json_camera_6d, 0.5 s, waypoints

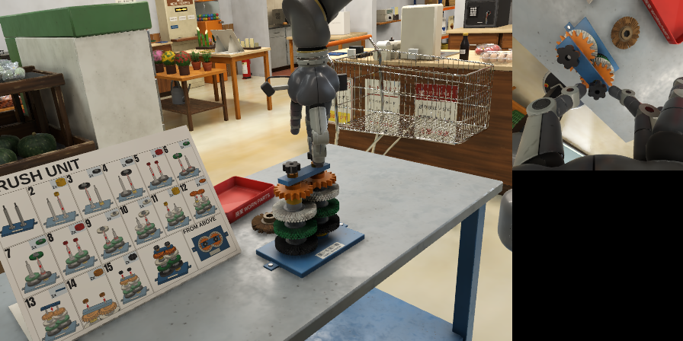R 123 -41 926, 9 93 36, -2 -36 93, 39, tips 0 -32 176, 30 125 157, 0 30 178, -30 121 160. Base. Camera 1306, -9 -93 -35
{"arm": {"position": [0.123, -0.041, 0.926], "rotation": [-0.996, 0.089, 0.010, -0.022, -0.359, 0.933], "gripper": 0.039, "thumb": [0.000, -0.032, 0.176], "index": [0.030, 0.125, 0.157], "middle": [0.000, 0.030, 0.178], "ring": [-0.030, 0.121, 0.160]}, "base": [0.000, 0.000, 0.000]}

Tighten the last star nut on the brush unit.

{"arm": {"position": [0.123, -0.040, 0.926], "rotation": [-0.481, 0.347, -0.805, -0.873, -0.101, 0.478], "gripper": 0.039, "thumb": [0.000, -0.032, 0.176], "index": [0.030, 0.125, 0.157], "middle": [0.000, 0.030, 0.178], "ring": [-0.030, 0.125, 0.157]}, "base": [0.000, 0.000, 0.000]}
